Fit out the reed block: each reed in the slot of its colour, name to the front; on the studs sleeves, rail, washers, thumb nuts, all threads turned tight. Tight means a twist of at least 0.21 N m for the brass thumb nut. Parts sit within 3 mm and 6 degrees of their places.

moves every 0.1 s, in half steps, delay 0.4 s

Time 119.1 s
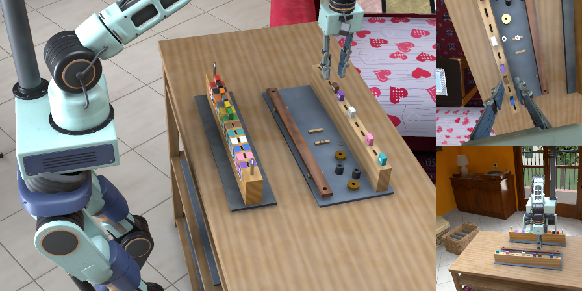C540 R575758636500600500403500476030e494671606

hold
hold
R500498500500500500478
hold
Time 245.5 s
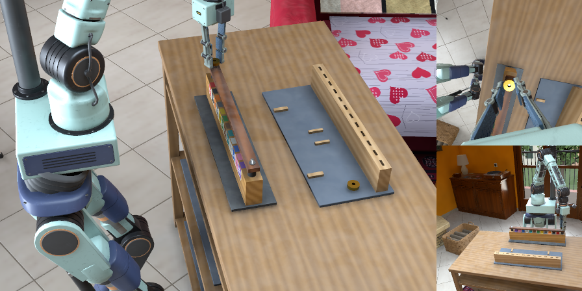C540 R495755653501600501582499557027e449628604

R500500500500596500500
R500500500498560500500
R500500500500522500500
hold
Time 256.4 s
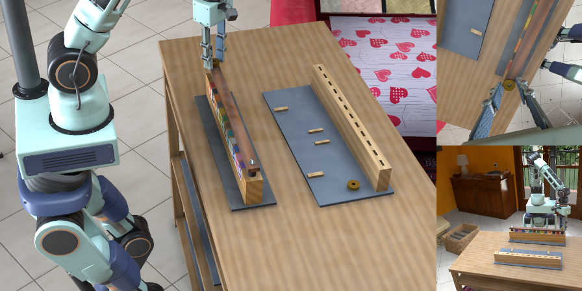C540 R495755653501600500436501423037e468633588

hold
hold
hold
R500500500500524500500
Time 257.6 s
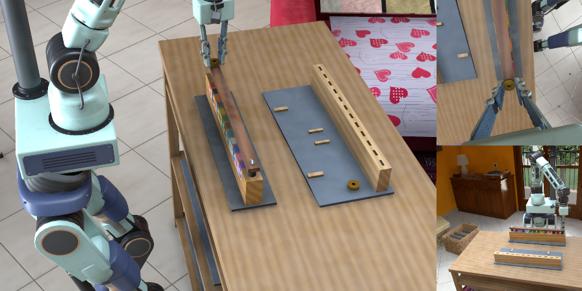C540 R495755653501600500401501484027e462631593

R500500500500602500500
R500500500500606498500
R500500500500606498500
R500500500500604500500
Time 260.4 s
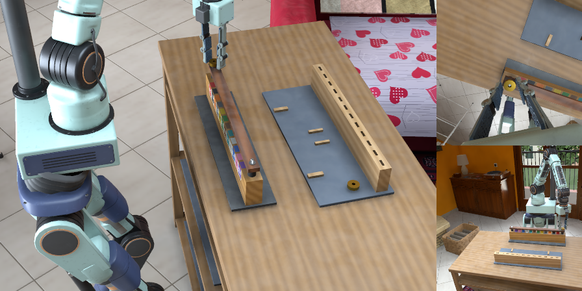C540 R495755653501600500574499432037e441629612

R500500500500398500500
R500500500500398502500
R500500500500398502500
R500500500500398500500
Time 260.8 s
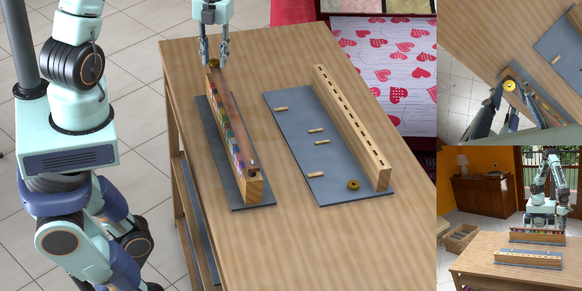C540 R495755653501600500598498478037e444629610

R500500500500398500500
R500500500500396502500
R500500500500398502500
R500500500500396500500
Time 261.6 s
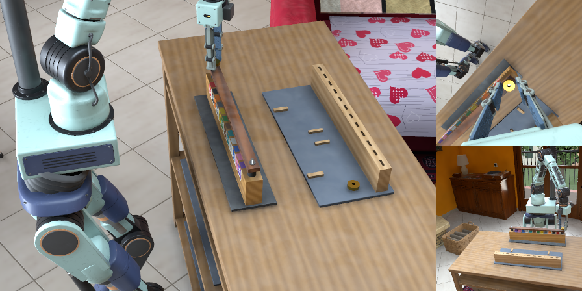C540 R495755653501600500513499599037e451628602

R500502500500398502500
R500500500499400502500
R502500500500398500500
R500500500500396500500
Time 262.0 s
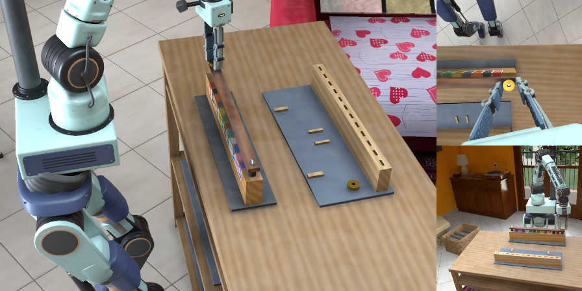C540 R495755653501600501447500585037e454629600

R500500498500396500500
R500500500500396500500
R500500500500398500500
R500500500500404500500e528510479
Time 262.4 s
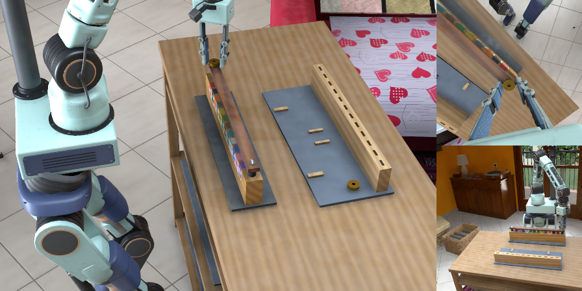C540 R495756653501600500401501513037e459630595

R500500500500440500500
R500500500500482500500
hold
hold
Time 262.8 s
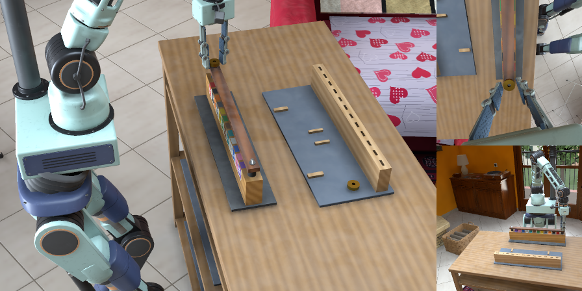C540 R495756653501600500421501439037e465632591

R502500500500500500463
hold
hold
hold
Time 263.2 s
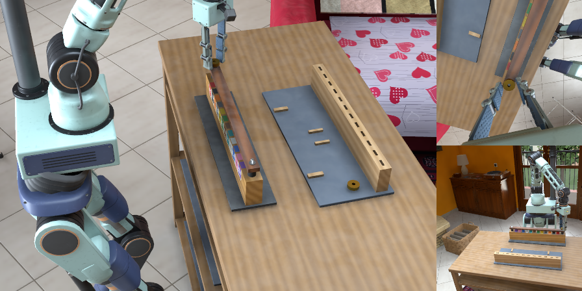C540 R495756653501600500432500426037e465632591

hold
hold
R500500500500508500500
R500500500500542500500
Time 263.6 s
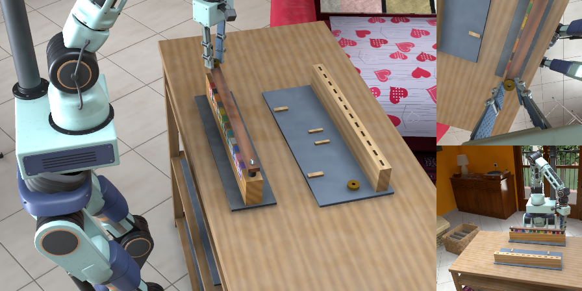C540 R495756653501600500432500426028e465632591

R500500500500578500500
R500500500500596500500
R500500500500598500500
R500500500500598500500
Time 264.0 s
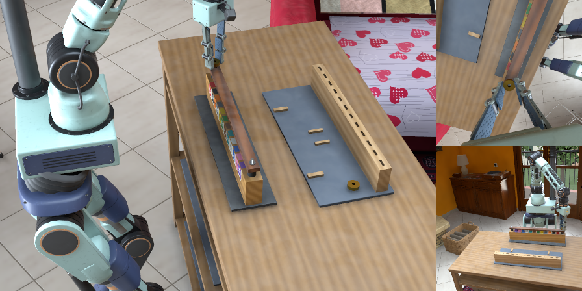C540 R495756653501600500428500431027e464632591

R500500502500600500500
R500500502500600500500
R500500502500600498500
R500500502500600498500
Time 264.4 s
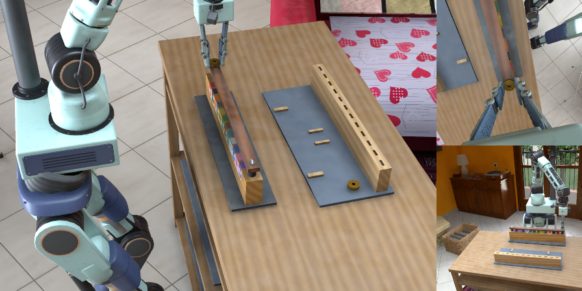C540 R495756653500600500400500495027e460630595

R500500502500598498500
R500500502500600498500
R500500502500598498500
R500500502500598498500
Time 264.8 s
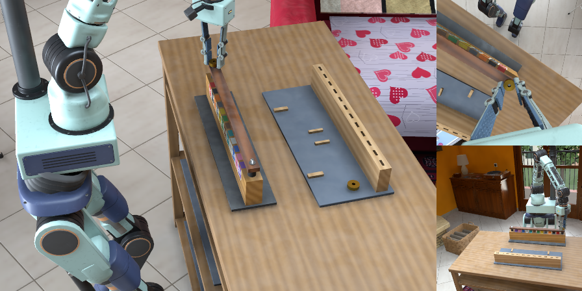C540 R495756653500600500424500565027e456629599

R500500502500600498500
R500500502500598498500
R500500500500598498500
R500500500500600498500
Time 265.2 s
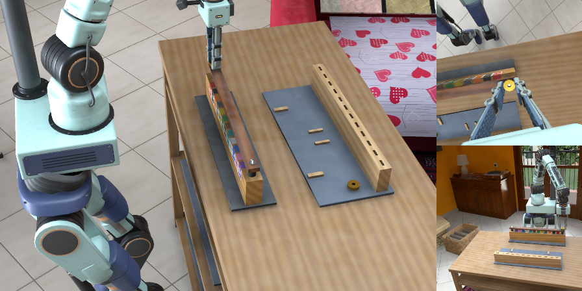C540 R495756653501600501490499600027e452628602

R500500500500600498500
R500500500500598500500
R500500500500600500500
R500500500500598500500
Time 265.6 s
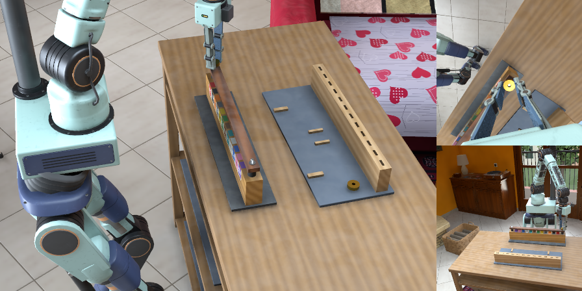C540 R495756653501600501561499579027e448628605

R500500500500594500500
R500500500500560500500
hold
R500500500498506500500
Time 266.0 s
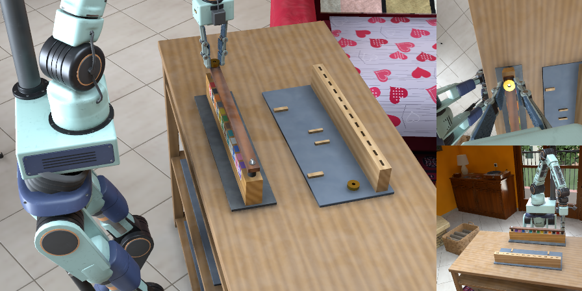C540 R495756653501600501598499517027e445628609

hold
hold
R500500500500504500515
hold
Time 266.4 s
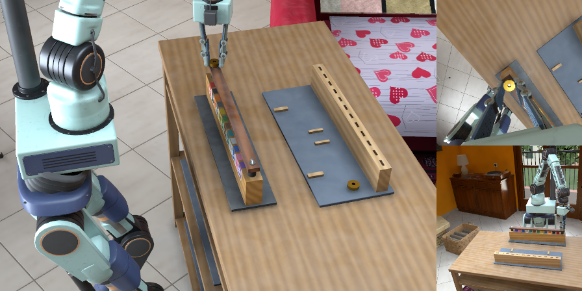C540 R495756653501600501599499483027e444629610

hold
hold
R500498500
R500482500
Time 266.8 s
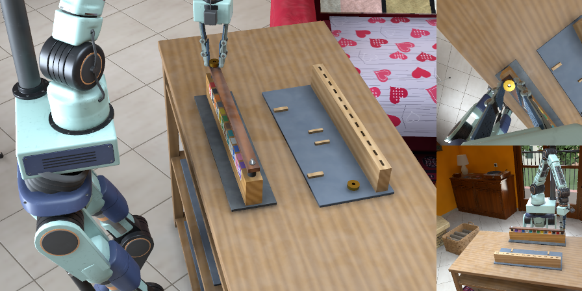C540 R495756653501600500598499482031e444629610

R503466495500498500500
R519460477500486500500
R539462457500474500500
R550474444500468500500
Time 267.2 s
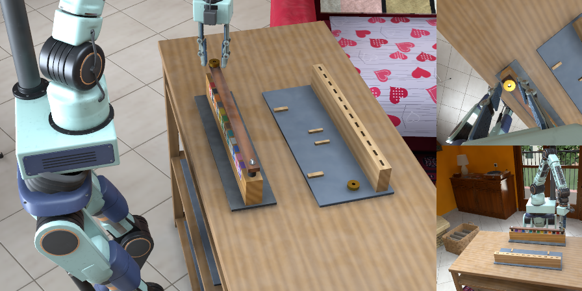C540 R495755653501600500598499481042e443628610

R555488439500466500500
R556498436500464500500
R556500438500464500500
R555500439500464498500
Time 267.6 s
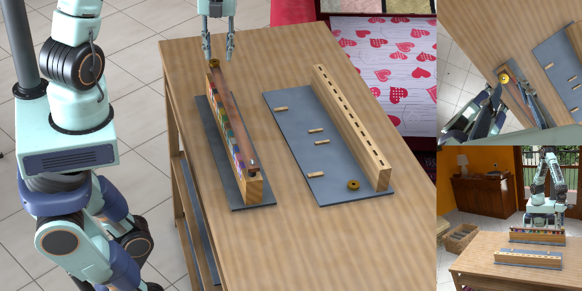C540 R501747647501600500600499494042e443626603

R556500438500464498500
R556500438500464500500
R556500436500464500500
R554500437500464498500
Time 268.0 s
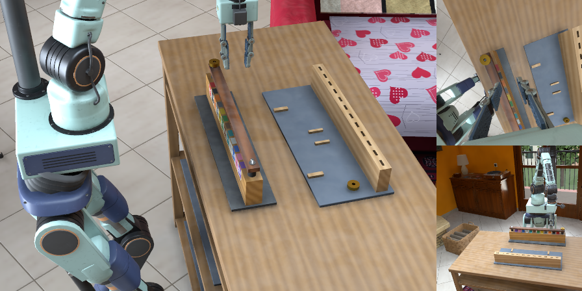C540 R513746633501600501598499521042e449626599

R555500439498464499500
R556500438498464500500
R556500438500466500500
R556500436500464498500
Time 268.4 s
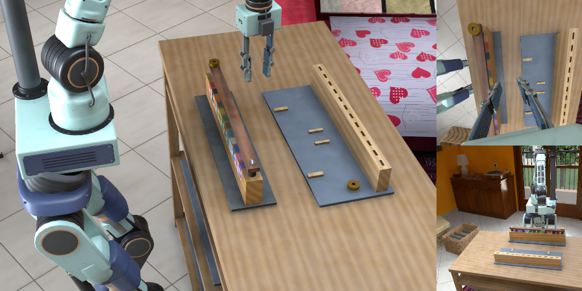C540 R526746619501600501588498547042e456628594

R555500439500464498500
R555500439500466500500
R556500436500464500500
R555500439500464498500
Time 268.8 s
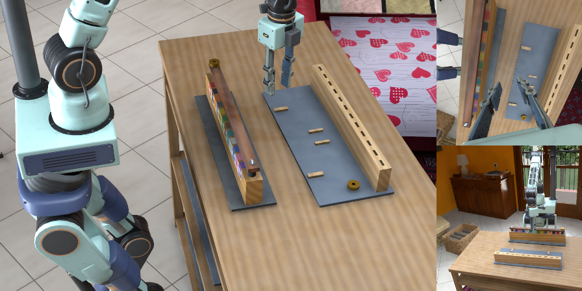C540 R538746605501600500572499569042e465631590

R555500439500464498500
R556500438500464500500
R558502436500464500500
R556502436500464498500
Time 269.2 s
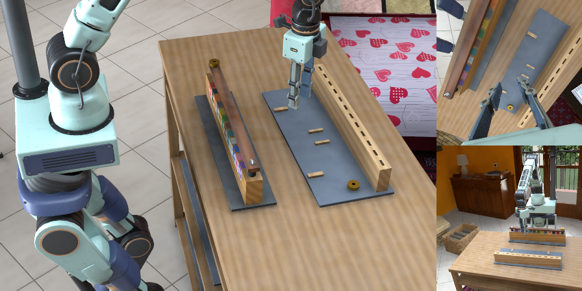C540 R550746591501600500550499586042e473636584

R553506439500466498500
R555522439500466498500
R555544441500466498500
R545568451500472500500
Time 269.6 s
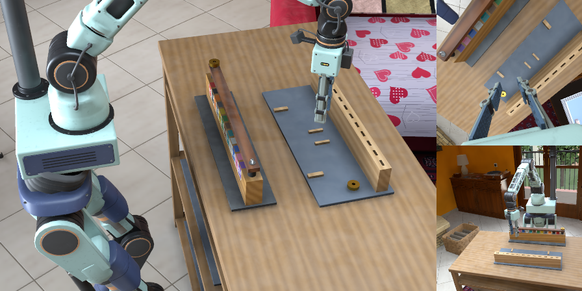C540 R561746579500600500528500596042e480642578

R534586462500478498500
R523596476500486498500
R513596486500492498500
R507580494500496498500
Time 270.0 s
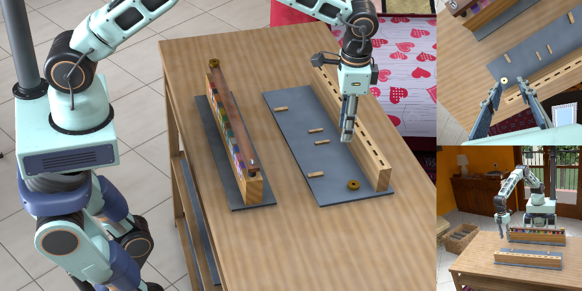C540 R574752564500600500499500600042e493656569

R501554498
R500528500
hold
hold
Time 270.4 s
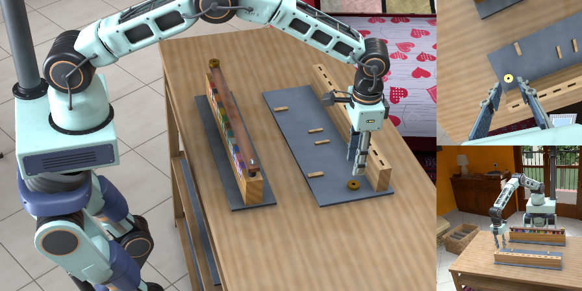C540 R579773559500600500489500599042e499668566

hold
hold
R500520500
R500538500
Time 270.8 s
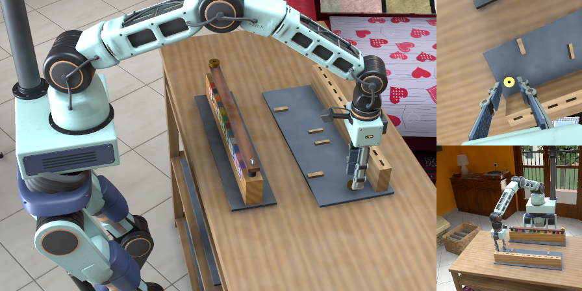C540 R579778559501600500489500599042e500670566

R500532500
R500510500
hold
hold
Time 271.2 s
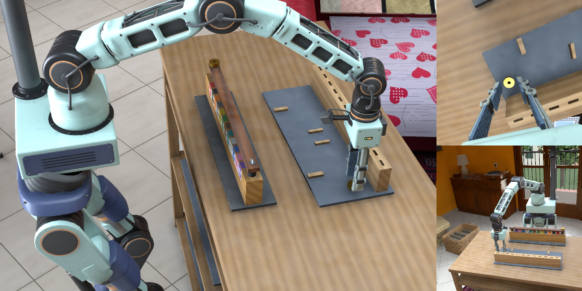C540 R579782559501600500489500599042e501672566

R500500500500500500460
R500500500500500500460
R500500500500500500460
R500500500500500500466
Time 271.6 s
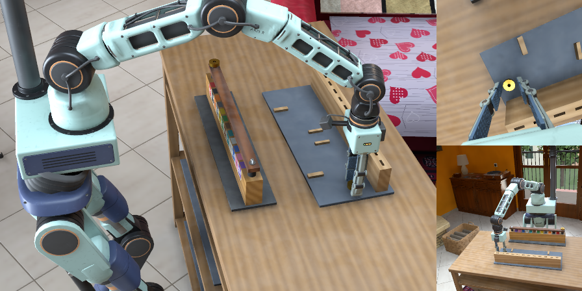C540 R579784559501600500489500599042e501672566

hold
hold
hold
R500492500
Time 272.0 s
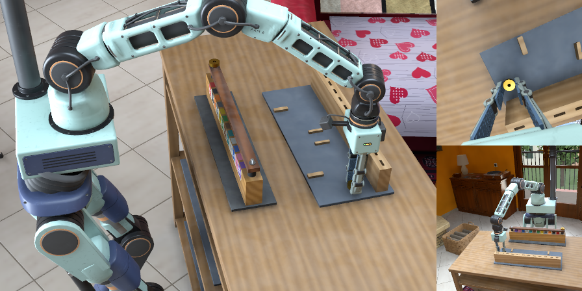C540 R579784559501600500489500599029e501672566

R500480500
R498448499
R494418500500498500500
R485402498500494500500
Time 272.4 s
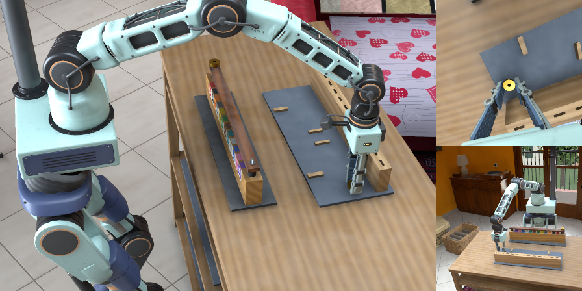C540 R579783559501600500489500599029e501672566

R477398498500490500500
R460402496500482502500
R443414494500476502500
R425440490500470502500
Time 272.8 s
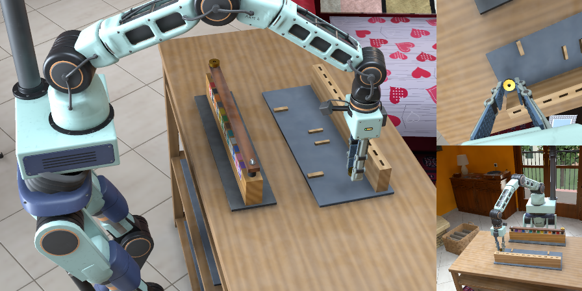C540 R577768559502600500487501599029e496662566

R417464488499464502500
R413484489499462502500
R413496489500464502500
R413502489500464502500
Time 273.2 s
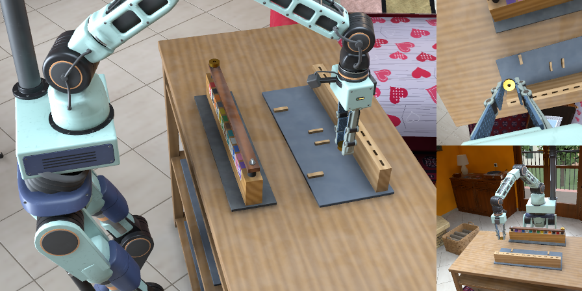C540 R568751558502600500474501596029e488649566

R413500489500464502500
R411500490500462502500
R412500487500462502500
R415504489499464502500
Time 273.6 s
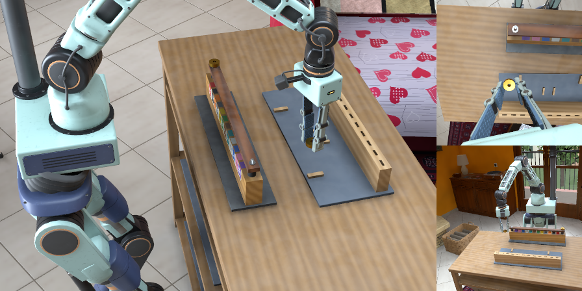C540 R549748555502600500448501585029e473636563

R419508490499466502500
R434514492500472502500
R457518494500476502500
R481514497500448502500
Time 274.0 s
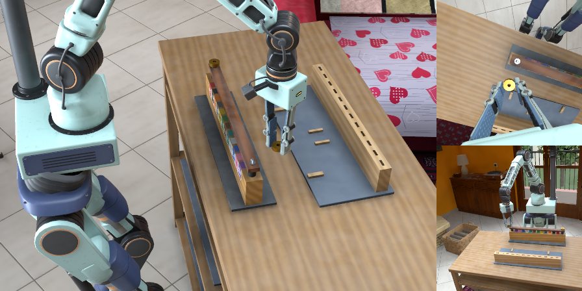C540 R530748553502600500426502567029e459627562

R496504499500416502500
R500500500500400500500
R500500500500398500500
R500500500500398500500
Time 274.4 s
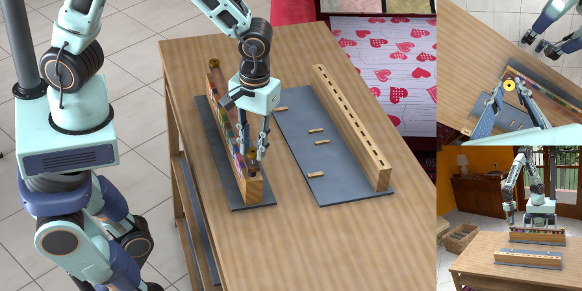C540 R517751551501600500412501547029e451624562

R500498500500396500500
R500498500500398498500
R500500500500398498500
R500500500500396500500e496506474
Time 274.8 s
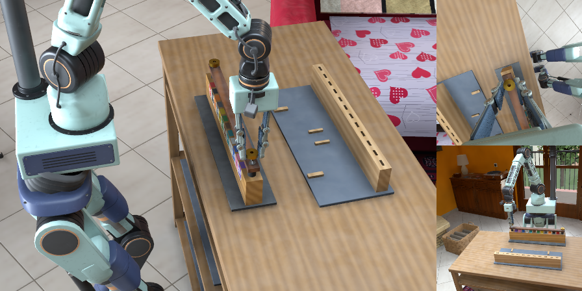C540 R517752551500600499406500465029e451624558

R500500500500404500500
R500500498500444500500
R500500500500480500500
hold
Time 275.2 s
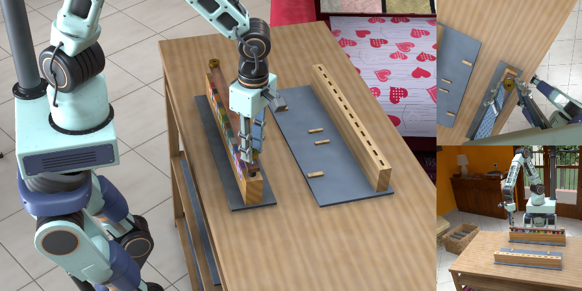C540 R517752551501600499459499409029e449625554

hold
R500502500
R502506500
R502510500
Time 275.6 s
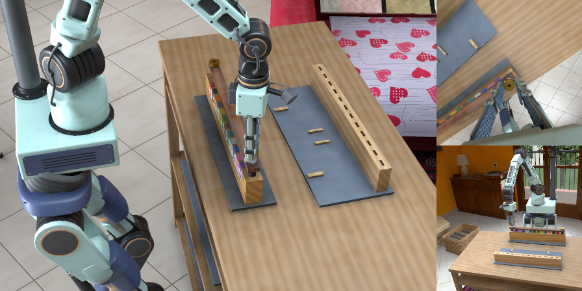C540 R517752551501600499483499401029e449625552

R500510500
R500510500
R500510500
hold
R500502500498500500500
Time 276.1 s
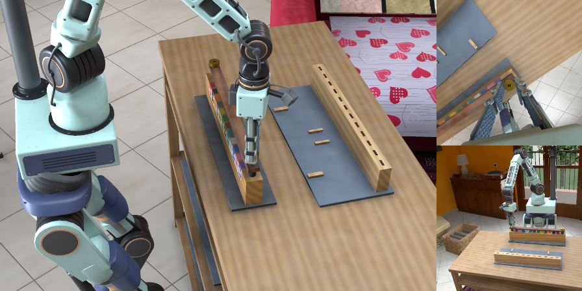C540 R517753551501600499483499402029e450626552

hold
hold
R500502500500544500500
R500500500500590500500
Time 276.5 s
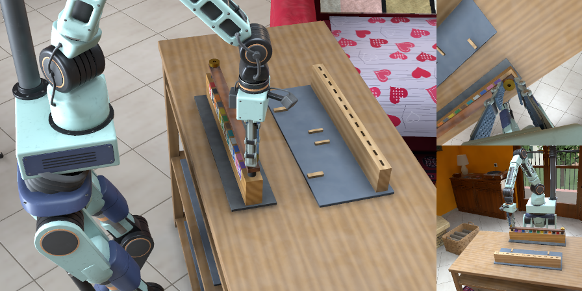C540 R517754551501600499483499402029e451626551

R500500500498606500500
R500500500500608500500
R500500500500610500500
R500500500498606500500
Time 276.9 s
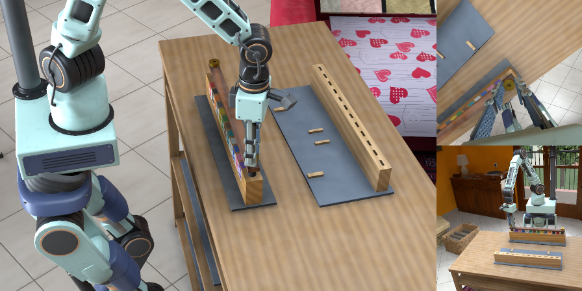C540 R517754551501600499460499408029e452626553

R500500500500608500500
R500500500500606500500
R500500500498606500500
R500500500498608500500
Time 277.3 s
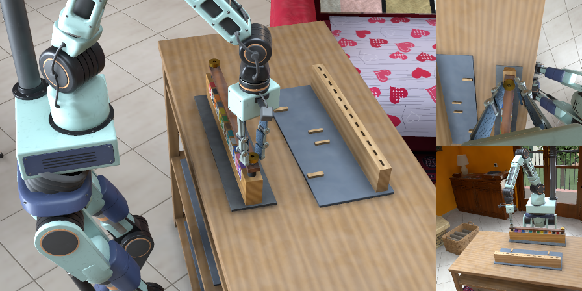C540 R517754551501600499406500467029e453625558

R500500500500608500500
R500500500500606498500
R500500500500608498500
R500500500500608498500
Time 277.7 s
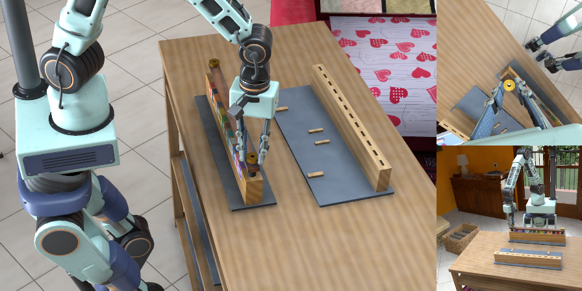C540 R517754551500600499407501536029e453625561

R500500500500608498500
R500500500500608500500
R500500500500608500500
R500500500498606499500
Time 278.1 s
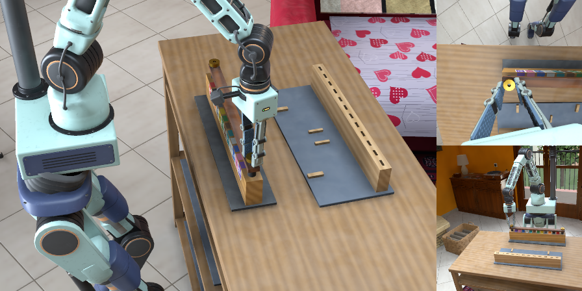C540 R517755551501600499471501596029e454625566

R500500500500606498500
R500500500500606500500
R500500500500606500500
R500500500500606498500
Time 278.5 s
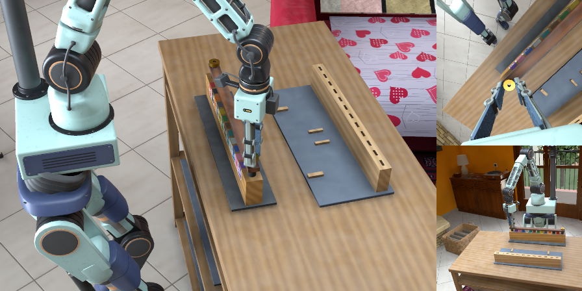C540 R517755551501600499551500586029e455625569

R500500500500608500500
R500500500500608498500
R500500500500610498500
R500500500500606498500
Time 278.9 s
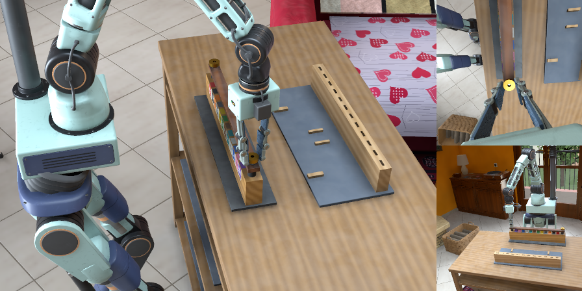C540 R517755551501600499597499522029e456625574

R500500500500608498500
R500500500500610498500
R500500500500608498500
R500500500498606499500e505504521
